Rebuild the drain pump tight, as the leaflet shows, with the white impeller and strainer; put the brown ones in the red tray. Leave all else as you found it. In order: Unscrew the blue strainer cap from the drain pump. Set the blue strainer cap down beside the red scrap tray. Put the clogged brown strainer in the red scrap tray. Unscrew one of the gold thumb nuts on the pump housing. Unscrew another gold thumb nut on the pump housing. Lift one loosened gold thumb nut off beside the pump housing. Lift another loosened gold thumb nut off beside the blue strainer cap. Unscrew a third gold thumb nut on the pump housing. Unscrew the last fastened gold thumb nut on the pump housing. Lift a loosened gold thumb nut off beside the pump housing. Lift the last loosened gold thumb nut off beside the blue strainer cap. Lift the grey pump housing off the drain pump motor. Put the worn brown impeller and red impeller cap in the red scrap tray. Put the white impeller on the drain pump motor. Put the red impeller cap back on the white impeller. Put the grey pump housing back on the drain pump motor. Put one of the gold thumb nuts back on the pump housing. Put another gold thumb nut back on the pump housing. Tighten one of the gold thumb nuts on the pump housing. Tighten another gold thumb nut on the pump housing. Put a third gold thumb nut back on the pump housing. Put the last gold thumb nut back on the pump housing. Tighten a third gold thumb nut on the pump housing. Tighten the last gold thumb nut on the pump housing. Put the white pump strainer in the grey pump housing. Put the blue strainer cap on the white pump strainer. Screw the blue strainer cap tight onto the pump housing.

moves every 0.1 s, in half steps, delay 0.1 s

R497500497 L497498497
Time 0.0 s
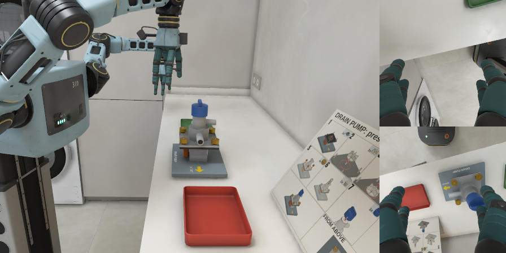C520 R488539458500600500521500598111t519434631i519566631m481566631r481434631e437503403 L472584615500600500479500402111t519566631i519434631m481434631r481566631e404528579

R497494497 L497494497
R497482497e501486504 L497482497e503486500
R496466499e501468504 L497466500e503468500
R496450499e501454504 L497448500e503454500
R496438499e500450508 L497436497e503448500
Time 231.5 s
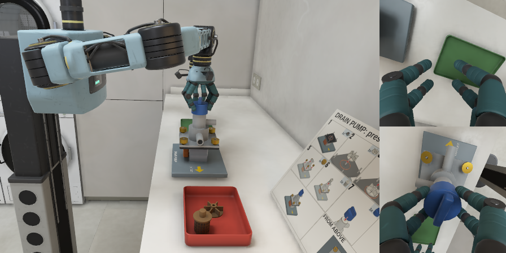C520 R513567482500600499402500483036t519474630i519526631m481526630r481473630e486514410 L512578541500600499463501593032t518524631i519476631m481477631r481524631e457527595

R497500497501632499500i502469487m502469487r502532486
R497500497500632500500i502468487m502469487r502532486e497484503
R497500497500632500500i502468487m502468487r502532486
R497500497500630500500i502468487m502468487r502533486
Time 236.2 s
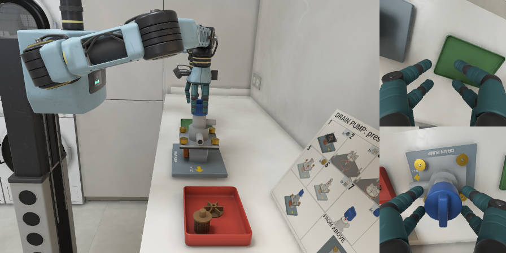C520 R513567481500600500497500600057t519463631i519536631m481537631r481463631e485510410 L512578541500600499463501593032t518524631i519476631m481477631r481524631e457527595

R497500497500370500500
R497498497500370500500
R497500497500370500500e503514500
R497498497500370500500
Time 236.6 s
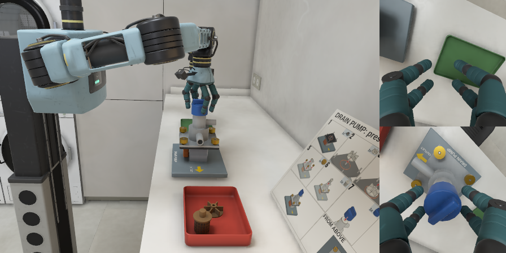C520 R513567481500600500426500568057t519463631i519536631m481537631r481463631e486512410 L512578541500600499463501593032t518524631i519476631m481477631r481524631e457527595

R497500497500370500500
R497498497500370500500e503510503
R499500499500370500500
R497498497500370500500
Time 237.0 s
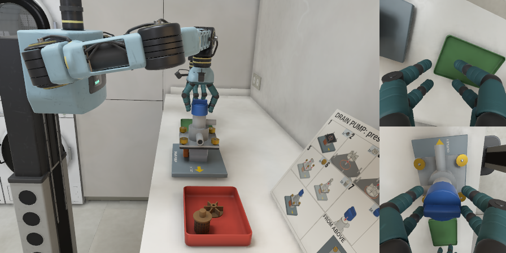C520 R513567481500600500400500495057t519463631i519536631m481537631r481463631e486515410 L512578541500600499463501593032t518524631i519476631m481477631r481524631e457527595

R496500499500380500500e501508501
R497500497501418499500
hold
R497498497
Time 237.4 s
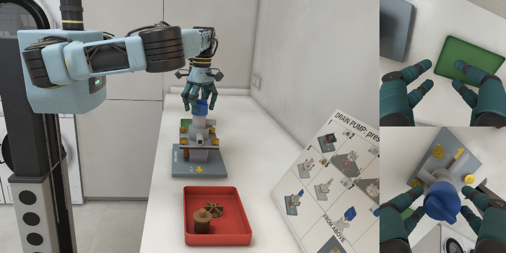C520 R513567481500600500428500431057t519463631i519536631m481537631r481463631e486516410 L512578541500600499463501593032t518524631i519476631m481477631r481524631e457527595

R499498499500498500500
hold
hold
Rt500507500i500493500m500493500r500507501
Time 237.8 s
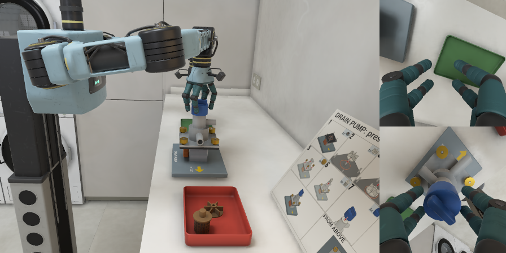C520 R513567481500600500432500427057t519463631i519536631m481537631r481463631e486516410 L512578541500600499463501593032t518524631i519476631m481477631r481524631e457527595

Rt500505499i500493499m500493499r500507500
Rt500520495i500469491m500469491r500531492
Rt500505500i500495500m500495500r500505500
R497498497500502500500i500496500m500496500r500505500
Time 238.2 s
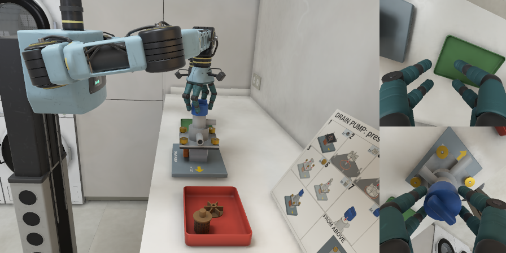C520 R513567481500600500431500427040t519471630i519528630m481528630r481472630e486516410 L512578541500600499463501593032t518524631i519476631m481477631r481524631e457527595

R497498497500510500500t499519494i500470489m500470489r500531488
R497500497500548500500t499535484i500450470m500450470r500550470
R497500497500588500500t499537481i500448464m500448465r500553464
R497500497500618500500t500531486i500453472m500454472r500547472e499490501
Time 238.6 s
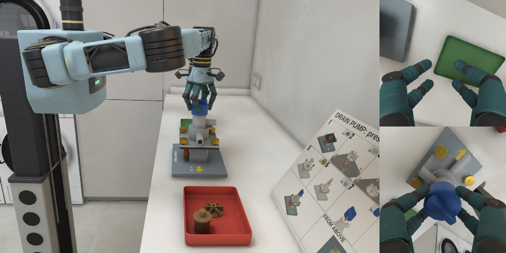C520 R513567482500600500425500434036t519474630i519526631m481526631r481473631e486516410 L512578541500600499463501593032t518524631i519476631m481477631r481524631e457527595

R497500497500628497500t499527489i500458477m500458477r500542477
R497500497500630497500t499523491i500462481m500462481r500538481
R497500497499630499500t499521493i500465484m500465484r500535484e497488503
R497500497500630500500t499520494i500467486m500467486r500534486
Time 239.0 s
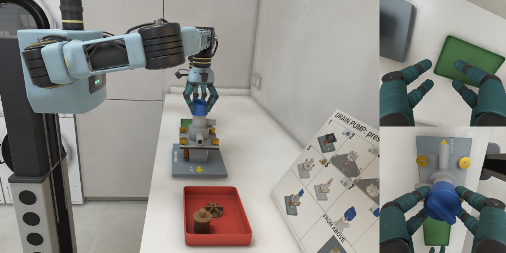C520 R513568482500600500401500512036t519474630i519526631m481526631r481473631e486514410 L511578541500600499463501593032t518524631i519476631m481477631r481524631e457527595

R497500497500632500500t499519494i500468486m500468486r500532486
R496500496501632499500i500468487m500469487r500532487e497484503
R496500496499630499500t499518494i500469487m500470487r500531487
R496500496499630499500
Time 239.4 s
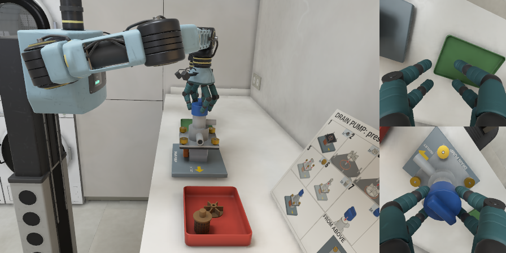C520 R513568482500600500432500574036t519474630i519526631m481526631r481473631e485512410 L512578541500600499463501593032t518524631i519476631m481477631r481524631e457527595

R496500496500630500500i500470488m500470488r500531488
R496500496501632499500e497486503
R496500496500632500500i500469487r500531487
R496500496500632500500
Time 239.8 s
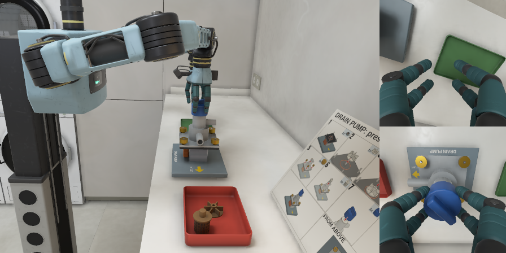C520 R513568482500600500516500599036t519474630i519526631m481526631r481473631e485509410 L512578541500600499463501593032t518524631i519476631m481477631r481524631e457527595

R496500496500630500500e496484507
R496500496500630500500
R496500496500630500500
R496500496500630500500e495480509
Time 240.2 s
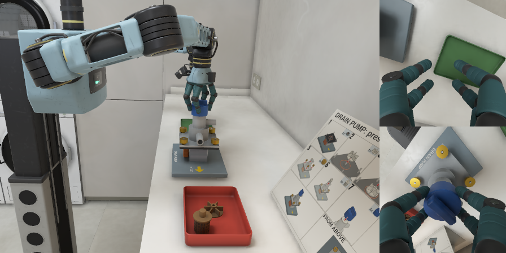C520 R513568482500600500576500565036t519474630i519526631m481526631r481473631e484507410 L512578541500600499463501593032t518524631i519476631m481477631r481524631e457527595

R496500499500632500500
R496500499500632500500
R496500499500632500500e493480510
R496500499500630500500
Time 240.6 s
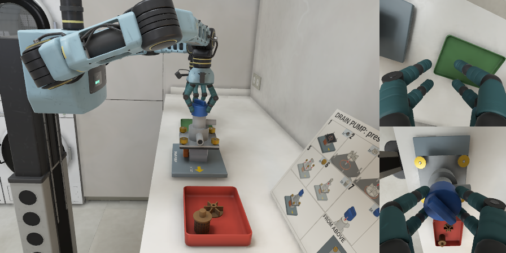C520 R513568481500600500598500481036t519474630i519526631m481526631r481473631e483502412 L512578541500600499463501593032t518524631i519476631m481477631r481524631e457527595

R496500499501630499500
R496500499501630499500e492478509
R497500497501624499500
R497500497500586500500
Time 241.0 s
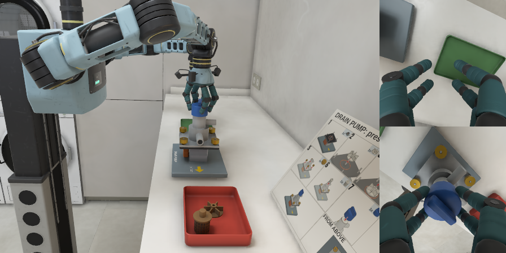C520 R513568481500600500555500416036t519474630i519526631m481526631r481473631e481498413 L512578541500600499463501593032t518524631i519476631m481477631r481524631e457527595

R497498497500544500500
hold
hold
hold
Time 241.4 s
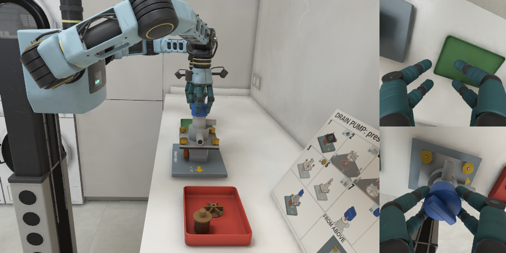C520 R513568481500600499529499404036t519474630i519526631m481526631r481473631e481497414 L512578541500600499463501593032t518524631i519476631m481477631r481524631e457527595

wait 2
Rt500510498i500483495m500484495r500517495
R496498499500498500500t500499500i500499500m500501500r500501500
R496498499500496500500t500498500i500502500m500502500r500498500
R497500497500486500500t500496500i500504500m500504500r500496500
R497500497500450500500t499492500i500508500m500508500r500492500
R497500497500410500500t499491501i500509500m500509500r500491500e507516496
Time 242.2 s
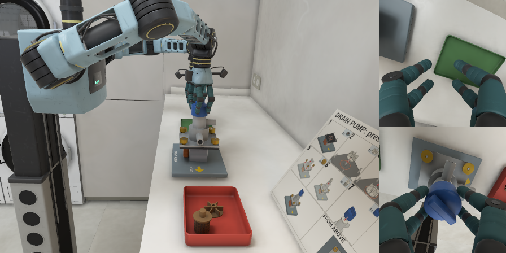C520 R513568481500600499532499405042t520471630i519530631m481529631r481470631e481498414 L512578541500600499463501593032t518524631i519476631m481477631r481524631e457527595

R497498497500382500500t499494501i500506500r500494500
R497498497500372500500t500498500m500503500r500498500
R497500497500370500500e508522494
R499500496500370500500t500501500
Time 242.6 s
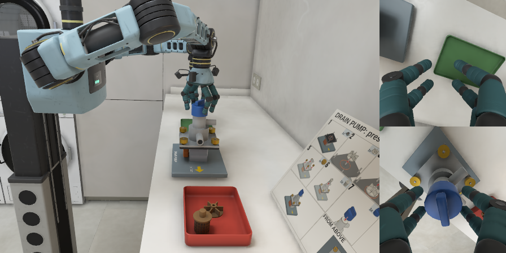C520 R513568481500600499587499450057t519463631i519537631m481537631r481463631e482502412 L512578541500600499463501593032t518524631i519476631m481477631r481524631e457527595

R499498499500370500500
R499500499500370500500e508522497
R499500499500370500500
R497500497499368501500
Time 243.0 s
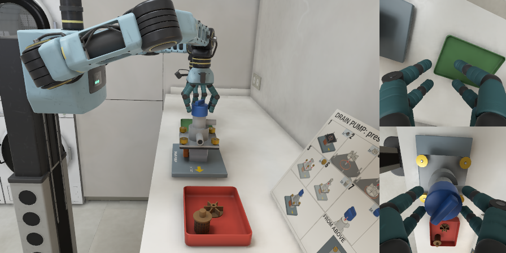C520 R513568482501600500598499518057t519464631i519537631m481537631r481463631e483505411 L512578541500600499463501593032t518524631i519476631m481477631r481524631e457527595

R497498497499368501500e506518500
R497498497500376500500
R497500497500414500500
R497500497
